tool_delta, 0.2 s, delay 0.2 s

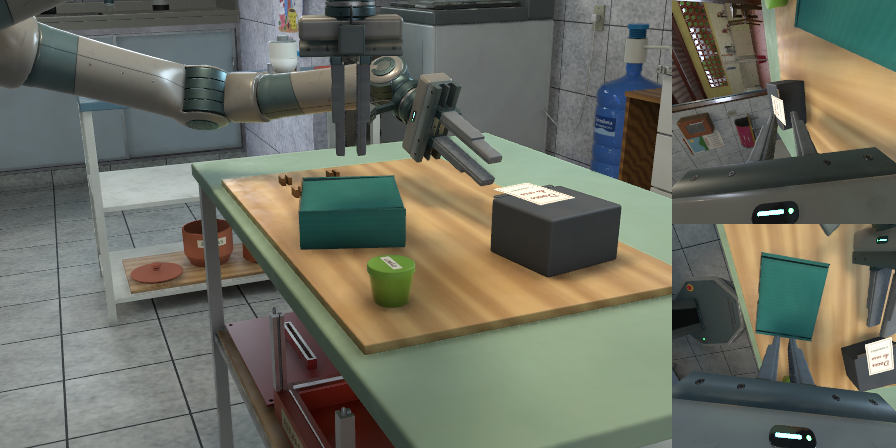R 15 224 986, -1 100 0, 100 1 2, 16. L 208 272 1045, 48 36 -80, -19 93 30, 26. Base. Camera 377, -1 32 95, 100 2 0

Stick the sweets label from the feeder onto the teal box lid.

R499499499500500499500 L496498515507504502500 B500500500
